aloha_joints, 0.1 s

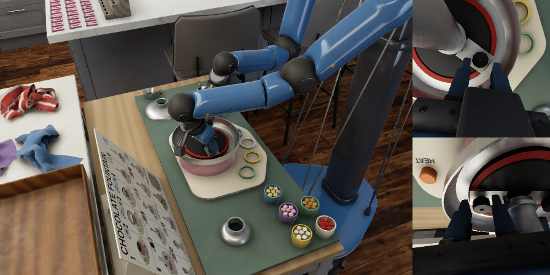R joints -19 7 99 -2 -78 4, 555 -59 120, 45 12 -89, -26 97 0, 33. L joints -10 43 45 16 -109 -142, 575 68 134, -39 -20 -90, -44 90 -1, 33. Torso joints 687. Base. Camera 845 814 835, -25 -72 -64, -93 36 -3
[-0.173, 0.753, 0.785, 0.287, -1.899, -2.472, 0.35, -0.333, 0.121, 1.730, -0.033, -1.369, 0.066, 0.35, 0.687, 0.000, 0.000, 0.000]

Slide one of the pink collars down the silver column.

[-0.150, 0.672, 1.022, 0.269, -1.956, -2.481, 0.35, -0.325, 0.106, 1.806, -0.029, -1.430, 0.056, 0.35, 0.687, 0.000, 0.000, 0.000]
